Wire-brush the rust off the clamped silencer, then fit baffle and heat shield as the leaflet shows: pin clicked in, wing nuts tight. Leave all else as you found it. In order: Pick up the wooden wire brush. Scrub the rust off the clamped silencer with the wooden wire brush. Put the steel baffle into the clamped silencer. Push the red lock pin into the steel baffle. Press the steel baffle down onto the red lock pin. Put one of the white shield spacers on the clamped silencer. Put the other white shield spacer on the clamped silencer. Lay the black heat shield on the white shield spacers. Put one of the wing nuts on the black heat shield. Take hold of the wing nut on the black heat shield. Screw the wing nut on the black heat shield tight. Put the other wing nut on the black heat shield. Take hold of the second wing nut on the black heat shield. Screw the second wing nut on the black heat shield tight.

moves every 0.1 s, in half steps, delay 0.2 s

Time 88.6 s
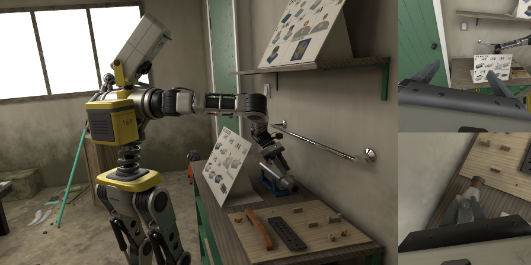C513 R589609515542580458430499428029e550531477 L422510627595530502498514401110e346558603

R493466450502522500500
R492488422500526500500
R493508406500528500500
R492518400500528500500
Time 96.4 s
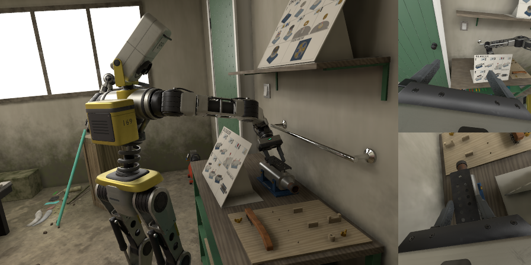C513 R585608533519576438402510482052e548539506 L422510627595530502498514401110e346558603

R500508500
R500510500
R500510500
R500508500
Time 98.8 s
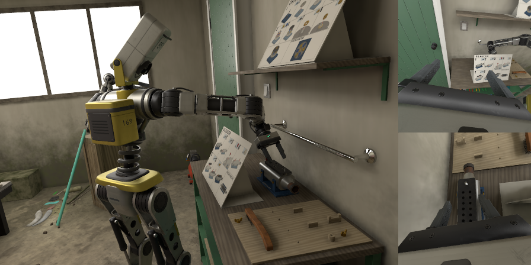C513 R584602529533578447409510459064e551533490 L422510627595530502498514401110e346558603

R496476464504462504500
R494478462505462506500
R494480460505464506500
R496482456505464506500
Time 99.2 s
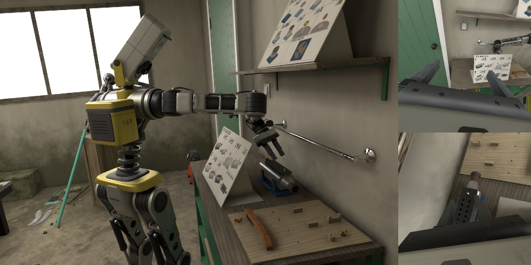C513 R584596521543581461424509435031e549528473 L422510627595530502498514401110e346558603

R495484452505464506500
R495484448505464506500
R494488442505464508500
R496492438505464508500
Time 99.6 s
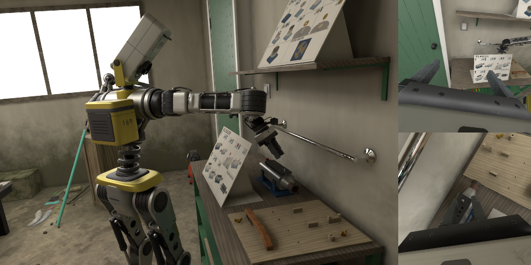C513 R582592512549584477445509417031e542525454 L422510627595530502498514401110e346558603

R495496430505464508500e428486407
R496498420505464510500
R499506410505466510500
R502514401505468510500
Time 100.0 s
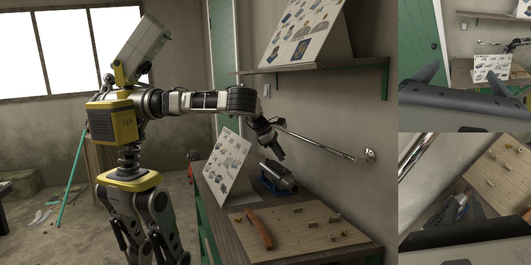C513 R581591498548587493469510406031e527521435 L422510627595530502498514401110e346558603

R506522397503472510500e427482453
R510528397503476506500e440486466
R514538400502480504500e458492478
R518544402500484502500e479498490
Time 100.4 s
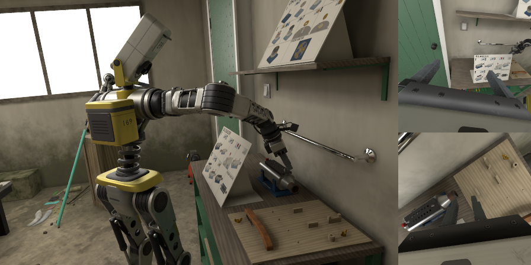C513 R582594476542591506489512401031e511517424 L422510627595530502498514401110e346557603

R525550407498484500500e491510495
R531552410498482498500e500522498
R538558416495480494500e512540503
R545562423493480491500e513554507
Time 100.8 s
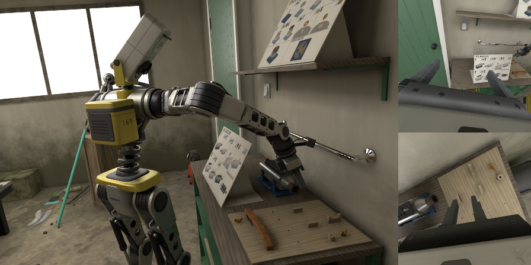C513 R586604455540591512502512401031e508519422 L422510627595530502498514401110e346557603

R553564430493476487500e519572512
R562562440492472485500e518590520
R568550457492472485500e529592533
R566540477492474485500e536584543
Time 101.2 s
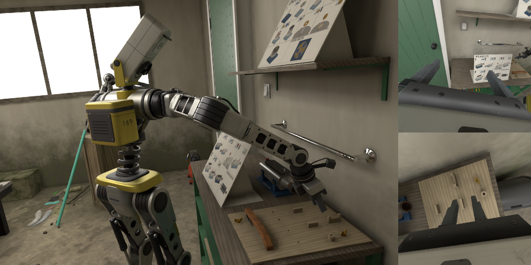C513 R597618439544588515518508402031e512535425 L422510627595530502498514401110e346557603

R554524495495478486500
R534514503495484490500
R517506504497490494500
R506502503
